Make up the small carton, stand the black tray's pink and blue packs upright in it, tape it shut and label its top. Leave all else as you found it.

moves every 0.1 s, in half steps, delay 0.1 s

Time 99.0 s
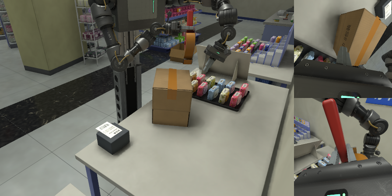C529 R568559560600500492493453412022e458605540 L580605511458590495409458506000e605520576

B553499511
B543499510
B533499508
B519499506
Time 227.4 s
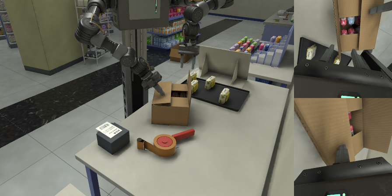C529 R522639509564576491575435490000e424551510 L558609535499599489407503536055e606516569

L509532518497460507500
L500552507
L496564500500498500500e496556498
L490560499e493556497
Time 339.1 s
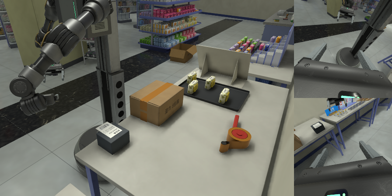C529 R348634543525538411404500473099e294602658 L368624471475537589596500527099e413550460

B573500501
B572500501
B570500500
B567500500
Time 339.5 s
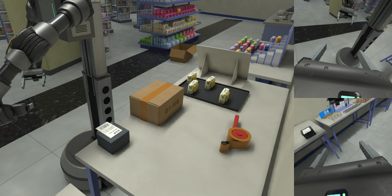C529 R327634521526538411404500472099e272602635 L347624449475537589596500527099e391550438

B564500500
B562500500
B557500500
B555500501
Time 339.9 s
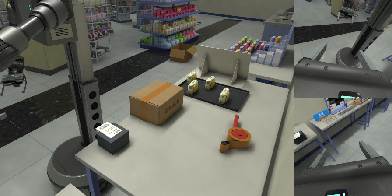C529 R308634501526538411404500472099e253602616 L328624430475537589596500527099e372550418

B551500501
B547500500
B542500500
B538500500
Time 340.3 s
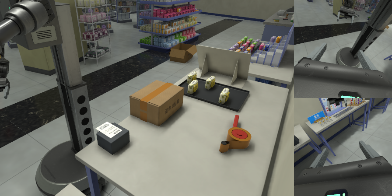C529 R293634486526538411404500472099e237602600 L313624414475537589596500527099e356550402

B534500500
B529500500
B523500500
B519500500
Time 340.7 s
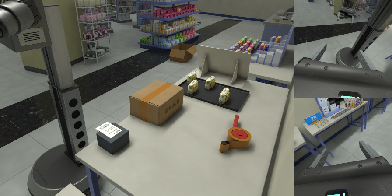C529 R282634475526538411404500472099e225602587 L303624404475537589596500527099e344550390

B514500500
B509500500
hold
B500500504
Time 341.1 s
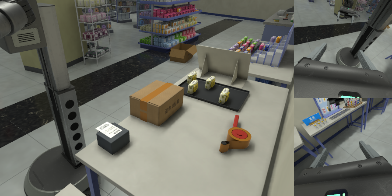C529 R279634472526538411404500472099e222602584 L300624401475537589596500527099e342550387

B499500511
B500500519
B500500527
L502502496500498500500 B500500534
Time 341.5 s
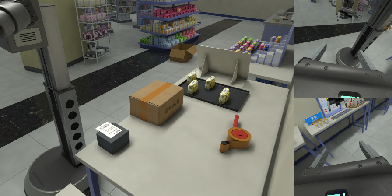C529 R283634470530538412405500467099e220602579 L307624400471537588595500532099e349550388

B500500542
B500500547
B500500553
R502500499 B500500560
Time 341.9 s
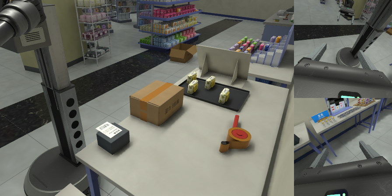C529 R290634465540538416410500457099e216602568 L323624397460537584590500543099e364550390

R502500499 B500500566
L502500499 B500500571
B500500575
B500500578
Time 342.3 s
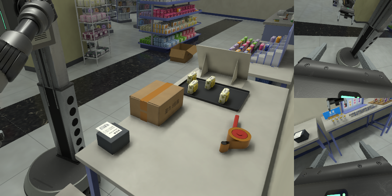C529 R305634457556538426420500440099e212602545 L350624398444537574580500560099e390550399

B500500581
L501500502 B500500582
B500500584
B500500586
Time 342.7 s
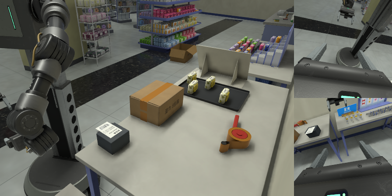C529 R324634453572538442437500422099e213602516 L382624406428537558563500578099e421550416

B500500585
B500500584
B500500582
L498498501 B500500581
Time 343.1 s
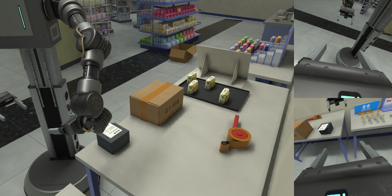C529 R345634453584538462459500409099e221602486 L413624422416537538541500591099e448550442

B500500579
B500500576
B500500570
B500500565
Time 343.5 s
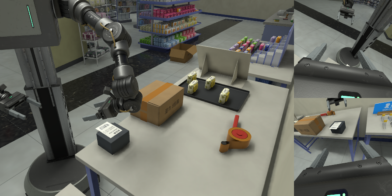C529 R363634458591538482481500402099e235602461 L436624444409537518519500598099e466550471

B500500560
B500500555
B500500548
L499500498 B500500541
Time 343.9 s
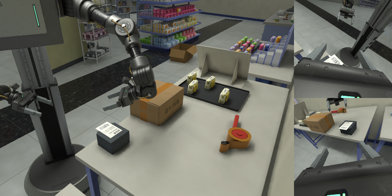C529 R377634465593538499499500400099e253602442 L451624465407537500501500600099e476550501

B500500534
B500500526
B500500519
R497500499 B500500511
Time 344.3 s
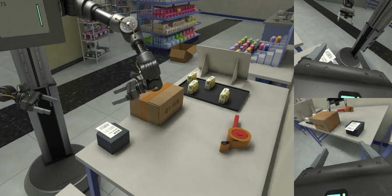C529 R382634469592538507507500400099e260602436 L456624474408537493493500600099e478550511

L498500497
hold
R499500498
hold
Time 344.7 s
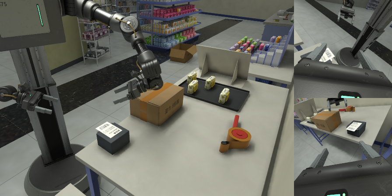C529 R382634469592538508509500400099e262602435 L457624475408537492491500600099e478550514

hold
hold
L490504499498492492460e521504546
L482506497493484485460e539512598
